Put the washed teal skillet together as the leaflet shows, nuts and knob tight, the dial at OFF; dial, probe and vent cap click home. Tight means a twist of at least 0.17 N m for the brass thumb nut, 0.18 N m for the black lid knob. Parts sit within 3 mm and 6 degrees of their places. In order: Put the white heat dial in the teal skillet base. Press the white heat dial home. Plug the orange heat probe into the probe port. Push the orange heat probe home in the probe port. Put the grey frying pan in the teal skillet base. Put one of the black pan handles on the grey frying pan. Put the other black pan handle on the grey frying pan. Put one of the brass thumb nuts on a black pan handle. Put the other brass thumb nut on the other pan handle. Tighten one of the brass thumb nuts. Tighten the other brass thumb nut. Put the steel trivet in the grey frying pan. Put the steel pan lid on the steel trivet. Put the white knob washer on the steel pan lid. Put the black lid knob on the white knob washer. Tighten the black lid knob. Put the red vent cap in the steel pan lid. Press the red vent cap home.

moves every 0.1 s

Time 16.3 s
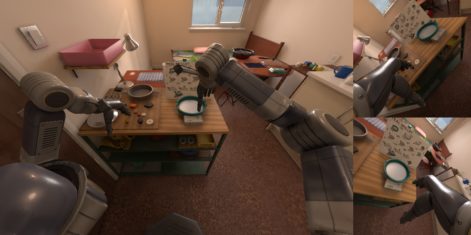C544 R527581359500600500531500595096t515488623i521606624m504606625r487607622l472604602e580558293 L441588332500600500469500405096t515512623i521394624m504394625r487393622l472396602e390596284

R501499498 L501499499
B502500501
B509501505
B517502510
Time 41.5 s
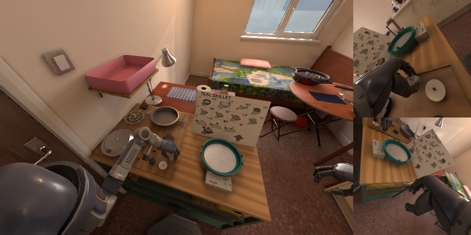C544 R640624283500600501447499585034t515523624i524571625m506572625r490541566l479539560e612603209 L491661333511599500401511502024t515474624i524435625m507434625r490460562l479460556e427632271

L525481485500498500500r500500497l500500498e503500502
L539484478500496500500r500500497l500500498e509503499
R499500499 L545486474500495500500e513504499
L547487473500495500500r500499498l500499498
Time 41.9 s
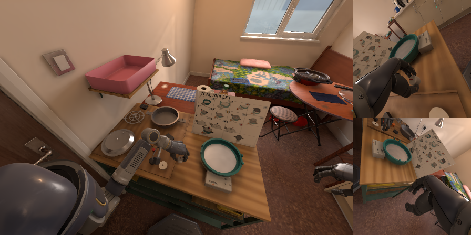C544 R640624283500600500447500585034t515523624i524571625m506572625r490541566l479539560e612603209 L503654327511599500401511498024t515474624i524435625m506435625r490460559l479460553e431633272

L546487474501495500500
L546487474500496500500
L545487474500496499500r500499499l500499499
L545487475500495499500
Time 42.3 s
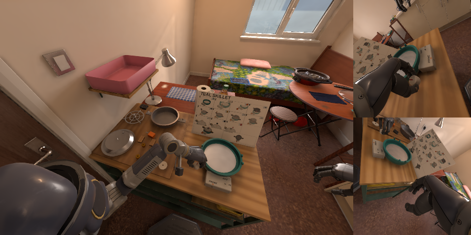C544 R640625283500600500447500585034t515523624i524571625m506572625r490541566l479539560e612603209 L526648314510600501401510491024t515474624i524435625m506435625r490459558l478459552e436633278

L546487474500495499500
L546487474500495499500r499499499
L545488474500495500500
L543493476500495500500
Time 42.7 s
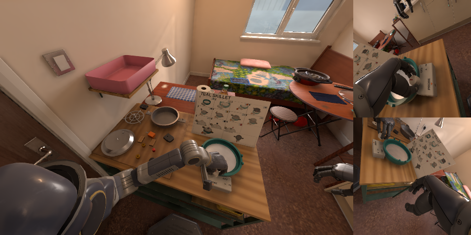C544 R639625283500600500447500585034t515523624i524571625m506572625r490541566l479539560e612603209 L546643303509600502402509484024t515474624i524435625m506435625r490458557l478458551e447629291

L534505480500496499500r500499499e524493513
L522516486e512499501
L509520492e502504494
L501517497
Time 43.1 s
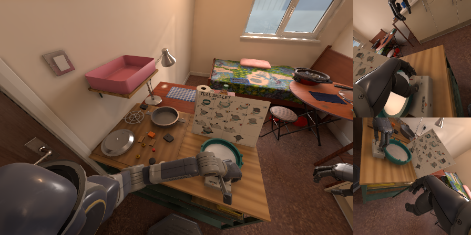C544 R639625283500600501447499585034t515523624i524571625m506572625r490541566l479539560e611603209 L557648297510600502402510480024t515474624i524435625m506435625r490457556l478458551e454628293

L498509500
hold
L499500499
hold
L499500499
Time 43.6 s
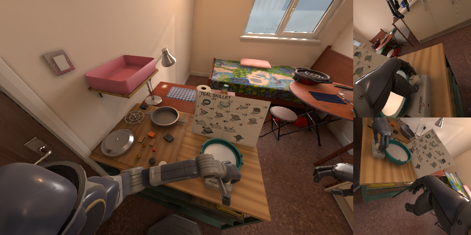C544 R639625283500600501447499585034t515523624i524571625m506572625r490541566l479539560e612603209 L557650297510599502402510480024t515474624i524435625m506435625r490457556l478458551e453629292

L500502499498501502500
L500504499497501503500
L500504500
L499505500499500500500
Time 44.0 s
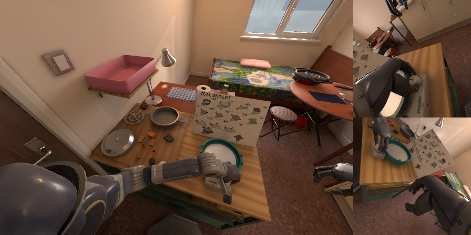C544 R639625283500600500447499585034t515523624i524571625m506572625r490541566l479539560e612603209 L557652296507600499402507481024t515474624i524435625m506435625r490457556l478458551e454628293

L498505499
L498505499
L499505499
L499505500
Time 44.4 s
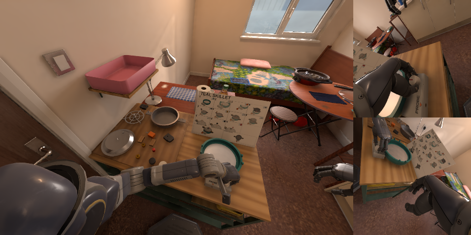C544 R639624283500600501447499585034t515523624i524571625m506572625r490541566l479539560e612603209 L557654296507600499402507481024t515474624i524435625m506435625r490457556l478458551e453629292

hold
hold
L499500500
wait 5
Lt501484496m500506498
hold
Lt501485496i498507498
Lt500493498i499503499m500503499
